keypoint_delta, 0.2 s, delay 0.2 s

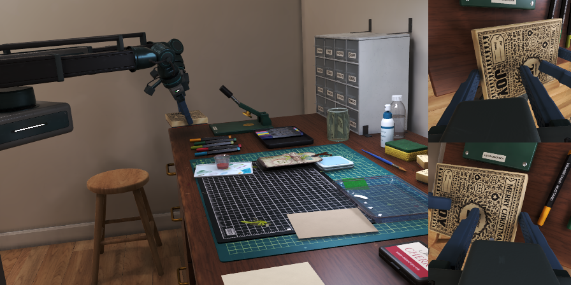R -115 301 1561, 21 89 41, 31 34 -89, 59. L -137 299 1675, 11 88 -47, 19 -48 -85, 59. Camera 381, -2 25 97, 100 7 0

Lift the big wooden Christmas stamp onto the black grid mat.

R499483509497498500495499510 L502482493499497498502497489
